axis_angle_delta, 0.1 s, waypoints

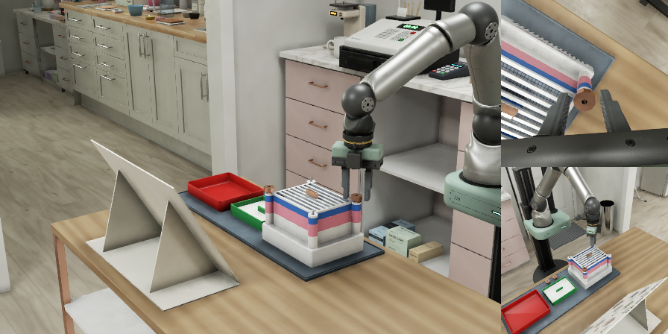R 585 50 153, -1 0 -100, -58 81 0, 38. Base. Camera 1656 1224 771, -52 -79 -33, -83 56 -2

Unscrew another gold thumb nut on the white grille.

position: 0.0 0.0 -0.2; rotation: 0.33 -0.22 0.92 0.8
